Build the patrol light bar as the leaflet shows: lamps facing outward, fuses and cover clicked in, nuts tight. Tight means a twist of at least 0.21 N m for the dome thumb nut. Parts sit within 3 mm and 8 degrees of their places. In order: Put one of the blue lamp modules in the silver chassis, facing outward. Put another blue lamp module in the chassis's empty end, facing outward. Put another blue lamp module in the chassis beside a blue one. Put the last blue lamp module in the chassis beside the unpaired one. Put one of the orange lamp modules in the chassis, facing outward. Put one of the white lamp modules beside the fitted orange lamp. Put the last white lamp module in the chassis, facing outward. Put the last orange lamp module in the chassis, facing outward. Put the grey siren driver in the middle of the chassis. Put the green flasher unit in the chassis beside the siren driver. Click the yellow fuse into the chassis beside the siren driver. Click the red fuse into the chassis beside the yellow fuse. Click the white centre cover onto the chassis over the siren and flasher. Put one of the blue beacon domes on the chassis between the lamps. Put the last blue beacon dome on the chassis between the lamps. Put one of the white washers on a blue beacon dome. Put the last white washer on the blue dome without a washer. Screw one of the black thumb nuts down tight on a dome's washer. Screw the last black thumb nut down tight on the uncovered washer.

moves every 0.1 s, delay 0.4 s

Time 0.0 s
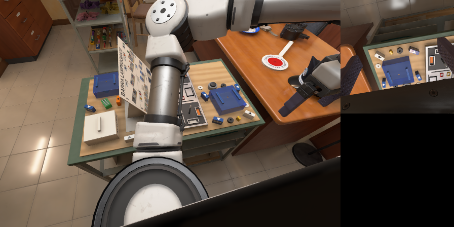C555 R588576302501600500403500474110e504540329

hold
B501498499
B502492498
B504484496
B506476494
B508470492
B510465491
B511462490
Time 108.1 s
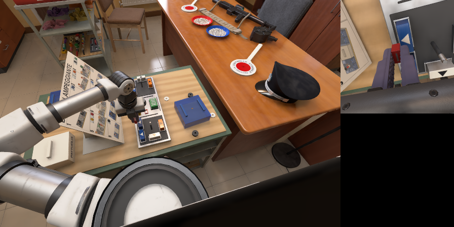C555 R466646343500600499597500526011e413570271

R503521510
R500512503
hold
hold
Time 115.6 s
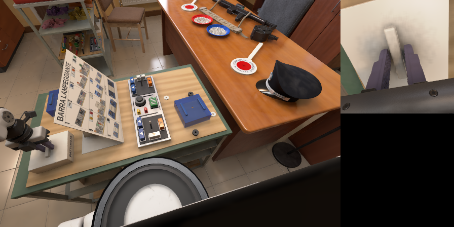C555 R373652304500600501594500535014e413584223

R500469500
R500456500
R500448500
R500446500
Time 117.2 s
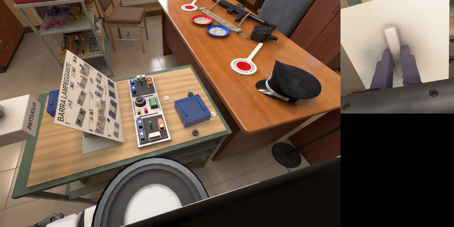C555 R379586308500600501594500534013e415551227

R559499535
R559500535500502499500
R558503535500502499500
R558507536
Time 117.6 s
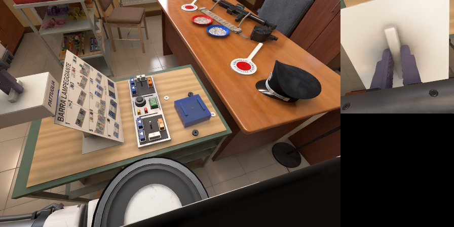C555 R402577321500600500595500532013e416544235

R559520535500502500500
R558532535
R554544533500502500500
R548551529
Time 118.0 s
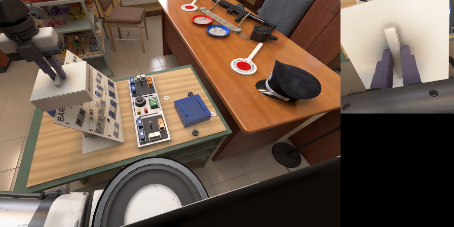C555 R426578336500600500596500530013e417541248

R537554522501501499500
R524554514501501499500
R511554507
R504554502
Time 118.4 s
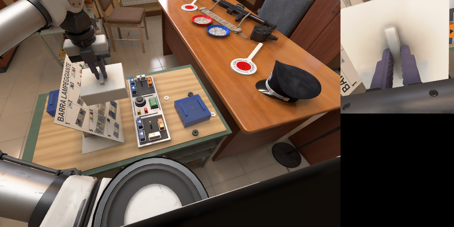C555 R448595349500600499596500527013e417544265

R500551500
R500547500
R499536500
R500523500
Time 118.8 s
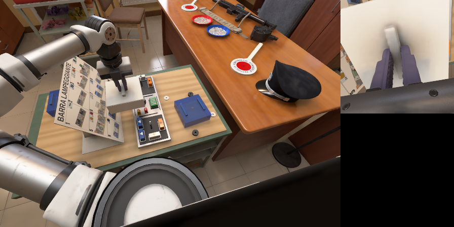C555 R455618353501600500596499527013e416553272

R499510500
R500503499
Re499504499
R500499500
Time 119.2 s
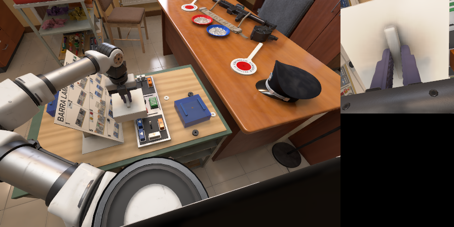C555 R455633354501600500596499527013e415561273

hold
R500498500
R502493502
R506488506
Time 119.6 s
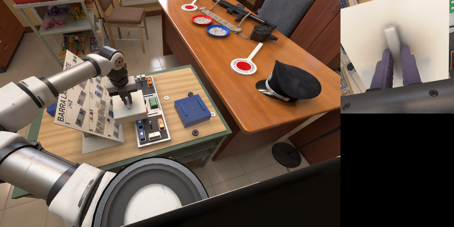C555 R455634353501600500596499527013e415562273

R514487514
R522490522
R529494529
R530499531
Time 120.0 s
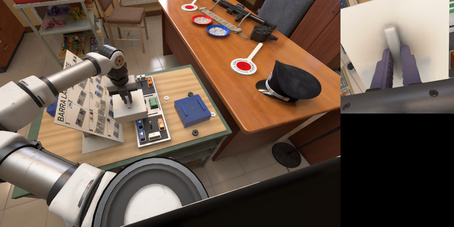C555 R456632355501600500596499527013e415561274

R524506524
R516514516
R507525508
R502533502
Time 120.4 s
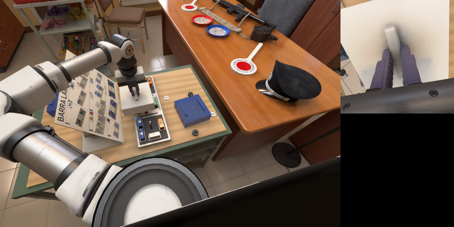C555 R467629365501600500596499527013e421560288

R500529500
R500520500
R500510500
R500506499
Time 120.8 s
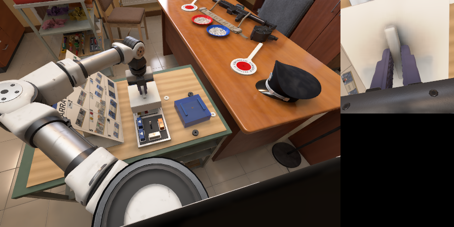C555 R471639370501600500596499527013e423565294

R500508500
R500512500
R500513500
R500513500
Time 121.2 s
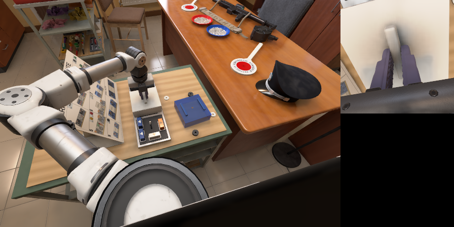C555 R471645370501600500596499527013e423568294

hold
hold
R500505500
R500498500
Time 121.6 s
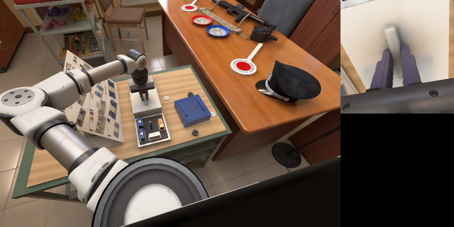C555 R471647370501600500596499527013e423570296

R500496500
hold
hold
R500497500500500500513
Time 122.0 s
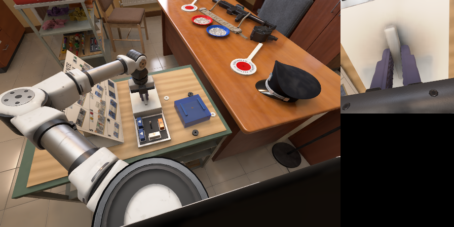C555 R471647370501600500596499527013e423570295

R500498500
hold
hold
hold
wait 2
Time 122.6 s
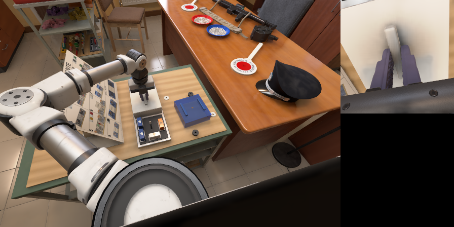C555 R471647370501600500596499527017e423569294

hold
R500501500
hold
R500501500
R500501500
hold
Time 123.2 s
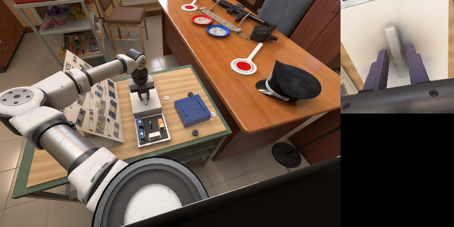C555 R471647370501600500596499527026e423569294

hold
hold
R500493500
R501486500
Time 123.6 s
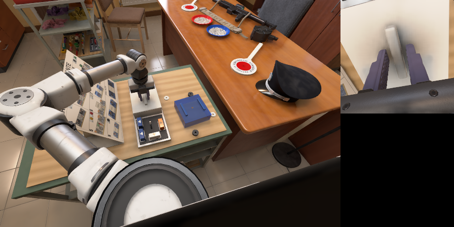C555 R471647370501600500596499527026e423569295

R501482500
R504484500
R513490499
R525496498
R541500498500499500500
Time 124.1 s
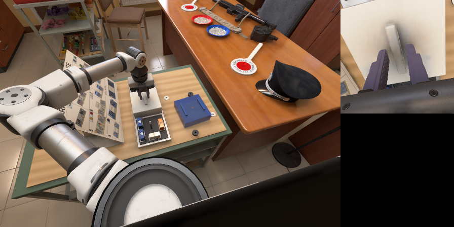C555 R471642370500600500596499527026e423567294

R553500497500498500500
R561500496500497500500
R564500496500497500500
R566501496500498500500e534504535
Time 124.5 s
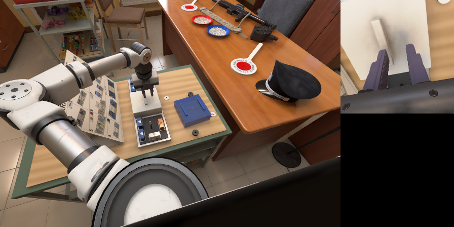C555 R481640369501600500596499527026e426565298

R567501496500498500500
R567500496500497500500
R565500496
R559502496500498499500
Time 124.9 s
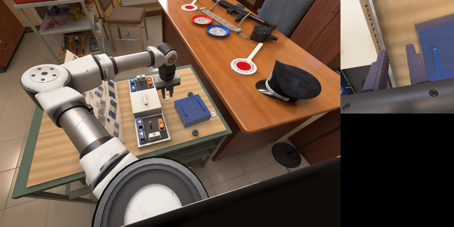C555 R507640368500600500595500531026e438565312

R550505497500498499500
R535509498
R522512498500499500500
R510509499
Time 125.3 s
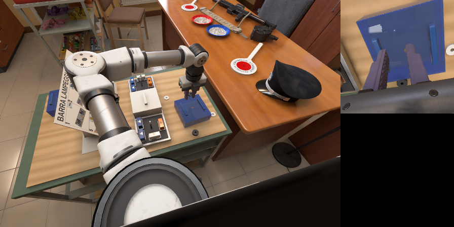C555 R534640366500600500594500534026e455566324

hold
hold
hold
hold
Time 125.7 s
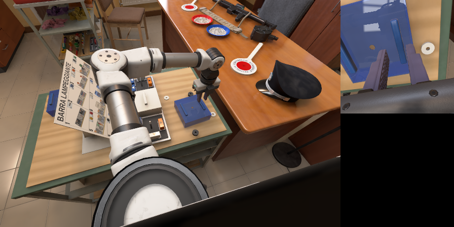C555 R545644365500600499593500536026e463568329

hold
R499499500
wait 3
R500507500
R500513500
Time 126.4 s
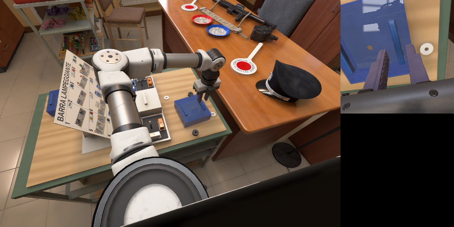C555 R544644365500600500593500536026e463568329

R501517500
R501517501
R500514500
R500509500500500500474
R500505500
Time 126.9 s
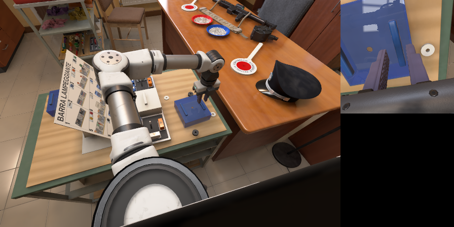C555 R544647365500600500593500536026e463570329

R500503500
hold
hold
hold
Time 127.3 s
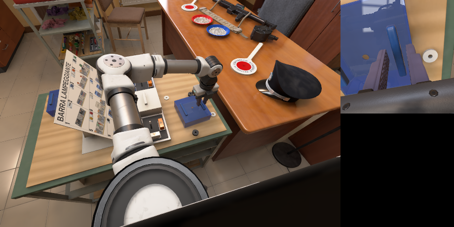C555 R545652365500600499593500536025e464573330

R500494500
R500485499
R498470499
R493458496
R482450491500501500500
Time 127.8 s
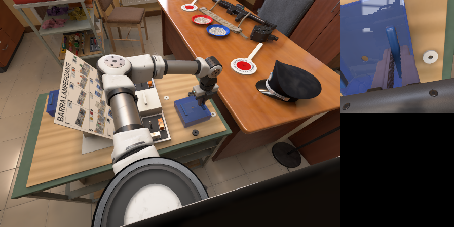C555 R545652366500600500593500536011e464572330

R471450484500502500500
R458460477500503500500e459480472
R448472471499503500500
R442485469499503500500
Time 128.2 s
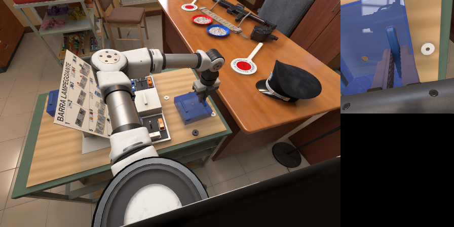C555 R543642365501600500593500536011e462567328

R441494468499503501500
R442499468499503501500
R444500469499503501500
R453500474
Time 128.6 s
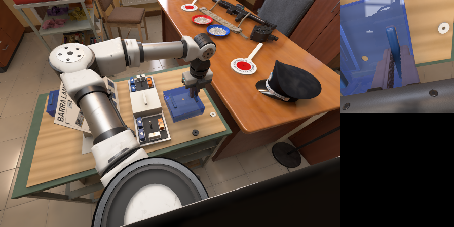C555 R524624354501600500595499532011e440557312

R464501480499502500500e476505462
R478508488
R488516494
R496528498500500501500
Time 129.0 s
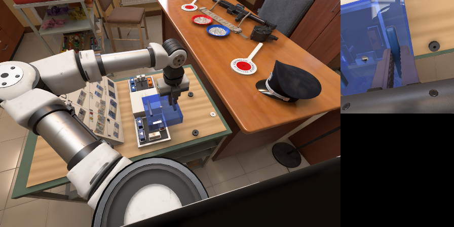C555 R504624343501600500596499528011e426556296

R499536500
R500532500
R500521500
R500510500
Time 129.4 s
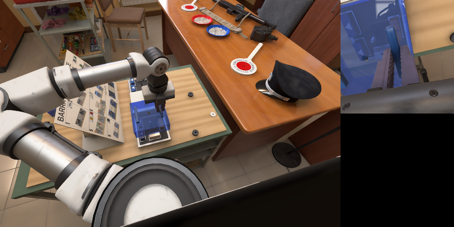C555 R493628337501600500596499526011e419560285

R500503500
hold
hold
R500500500
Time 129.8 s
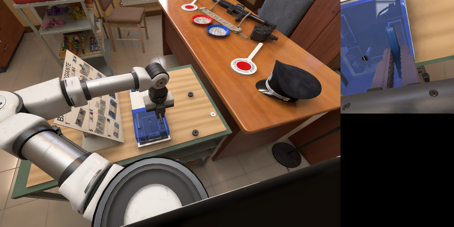C555 R493640337500600500596500526011e419565287

R500502500
R500505500
R500507500
R500510499
R500512500
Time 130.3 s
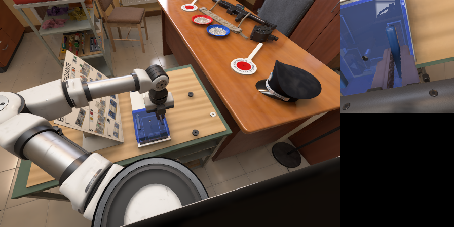C555 R493641337500600500596500527011e419565287

R500512500
R500509500
R500504500
hold
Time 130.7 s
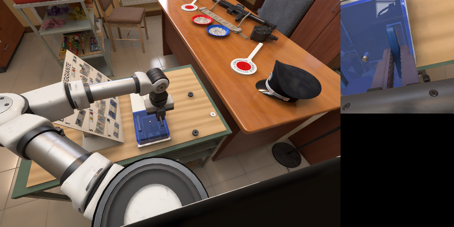C555 R493645337500600500596500527011e419567287

hold
R500501500500500500513
R500500500
hold
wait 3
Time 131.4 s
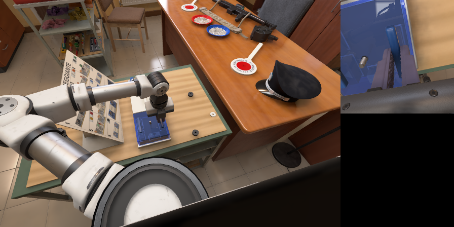C555 R493647337500600500596500527011e419568288

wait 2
R500492500500500500504
R500485500
R500481500
R501482500
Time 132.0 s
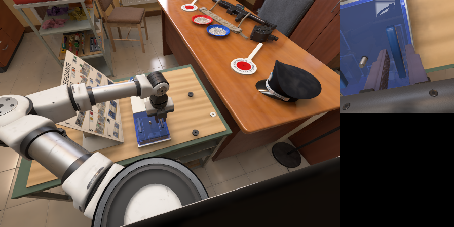C555 R493647337500600500596500527024e419568288

R500488500
hold
hold
hold
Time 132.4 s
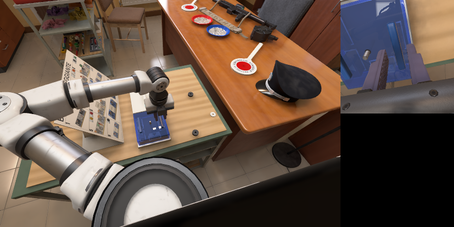C555 R493640337500600500596500527028e419565287

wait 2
B501503500
B504510500
B509520500
B513528501
B515533501
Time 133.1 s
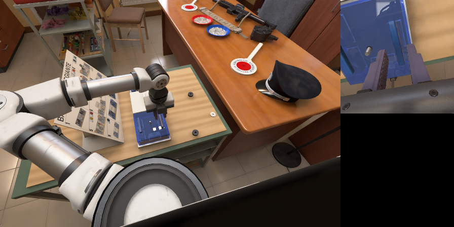C555 R493639337500600500596500527028e419564286

B515533501
B513528500
B509520500
B504510500
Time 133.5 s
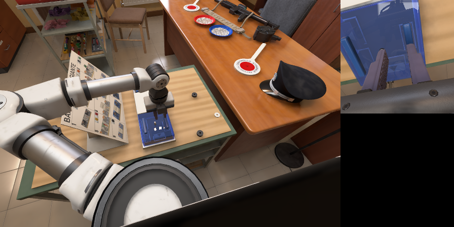C555 R493639337500600500596500527028e417564287

hold
hold
hold
hold
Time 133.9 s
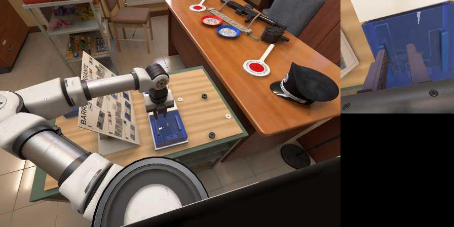C555 R493639337500600500596500527028e420564286

hold
R493492503
R484482506
R469467512
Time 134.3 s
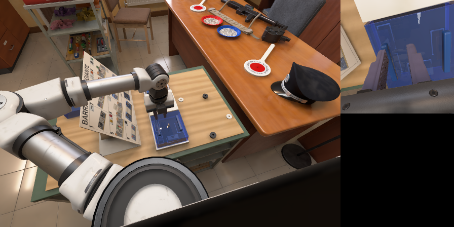C555 R493639337500600500596500527028e419564286

R456456518500499500500
R444448523
R437445525500499500500
R434444526500499500500e498485481
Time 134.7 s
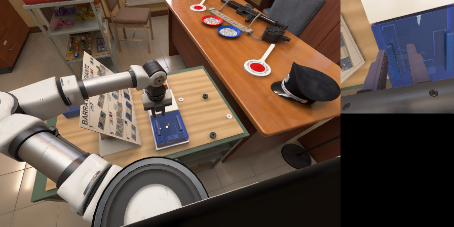C555 R489634338500600500596500526028e418560281

R434446526e501487490
R434452527500499500500
R433460527
R433475527500498501500
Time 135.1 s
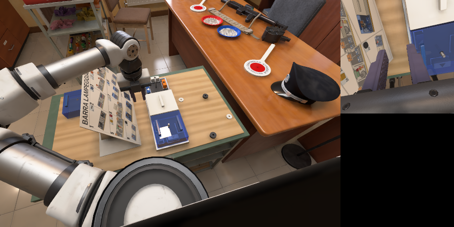C555 R465612348501600500596499528028e416553271

R434489527
R434498528500499501500
R434502528500499501500
R434508527
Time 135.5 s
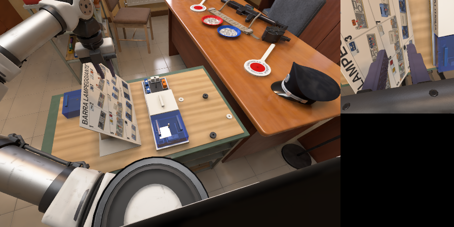C555 R441595357501600500596498529028e417549270

R438515526500499501500
R448531521
R460544516
R476554510
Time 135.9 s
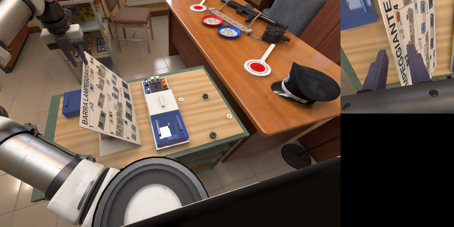C555 R410592370502600500595498531028e421552283

R489557506
R497558503
R499557501501499501500
R500555500
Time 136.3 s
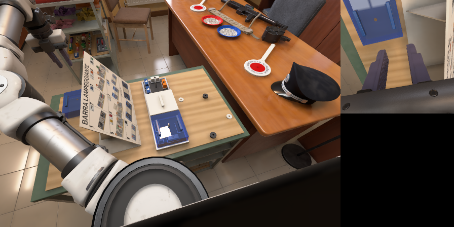C555 R390605377502600500595498532028e425561295

R500551500
R500539501
R501526501
R500512500
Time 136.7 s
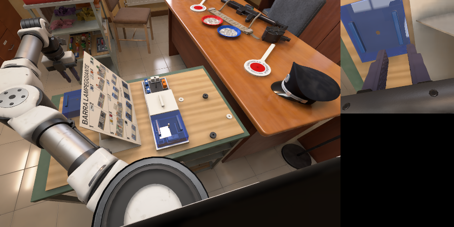C555 R389629378501600501595499532028e423572294

hold
hold
hold
hold
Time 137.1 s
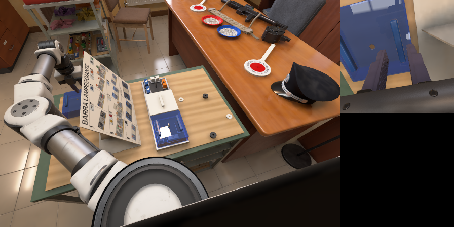C555 R389643378501600501595499533028e423578294

hold
R501500500
hold
R501500500
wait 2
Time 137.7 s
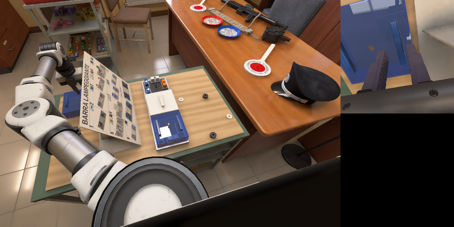C555 R389644378501600501595499533028e423578294

hold
R500506500
R501513500
R501518500
R501517500
R501513500
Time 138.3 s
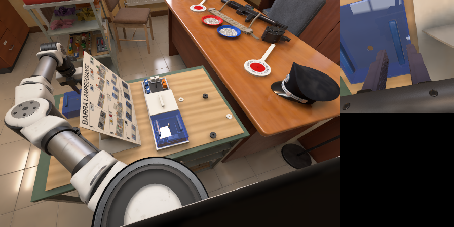C555 R389644378501600501595499533028e423579294

R500509500499501500472
R500505500
R500503500500500500500
R500502500
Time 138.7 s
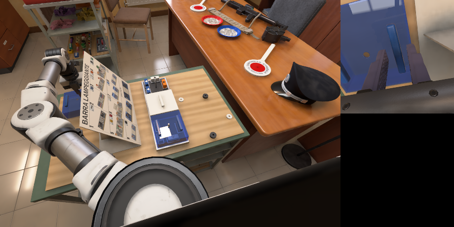C555 R390651378501600501595499533028e423582294

hold
hold
R500493500
R500483500
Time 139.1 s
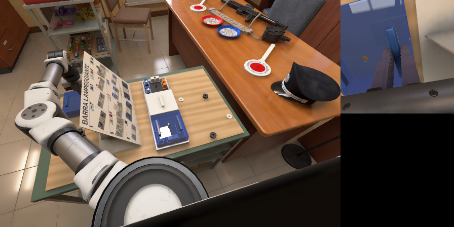C555 R389652378501600500595499532011e423583295

R500466500
R500453500
R500446500
R500445500
R500444500
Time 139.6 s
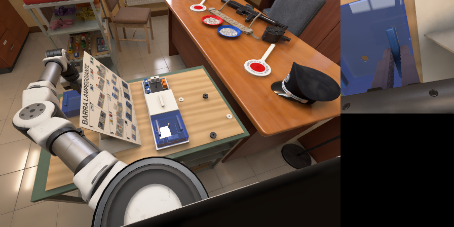C555 R390648378501600500595499532011e423579294

R500444500
R500444500
R500444500
R502444501
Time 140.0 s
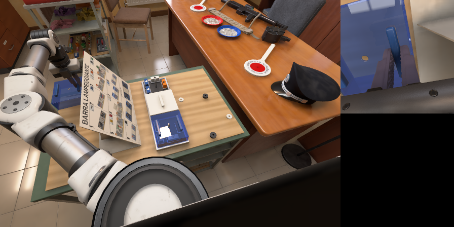C555 R390626378501600501595499532011e423568294

R507444502
R518445505
R531448508
R548458512500501501500
